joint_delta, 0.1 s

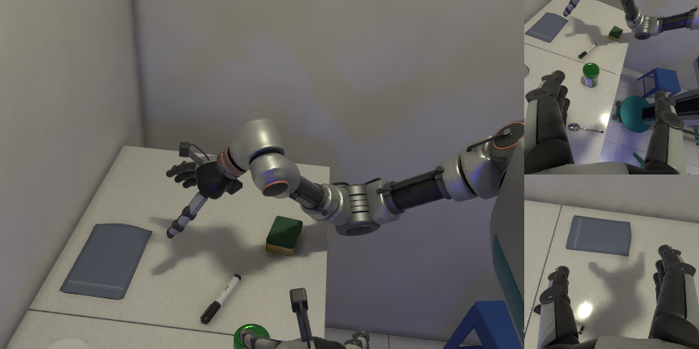R joints 45 17 -29 106 13 -99 113, 724 -251 1020, 70 -5 -71, 8 -99 14, 126, tips 0 -76 145, 23 74 147, 0 74 147, -23 74 147. L joints 53 49 -26 107 -70 88 -116, 473 179 1146, 4 -79 -61, -98 -15 14, 126, tips 0 76 145, 23 -74 147, 0 -74 147, -23 -74 147. Torso joints 673. Base. Camera 527 653 1757, 2 -81 -58, -100 -6 5

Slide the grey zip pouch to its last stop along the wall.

done
